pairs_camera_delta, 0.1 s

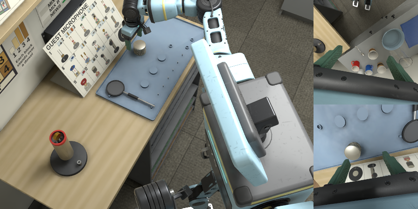R -100 -283 1671, 0 49 87, -50 75 -43, 80. L -8 306 988, -1 49 87, 24 85 -48, 110. Base. Camera 1464, 1 -49 -87

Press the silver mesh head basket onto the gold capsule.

R: position x=+12 y=-25 z=+41 rotation rx=+0.3 ry=+0.0 rz=+0.1 | L: position x=+0 y=+0 z=+0 | base forward=+0 left=+0 turn_left=+0.0
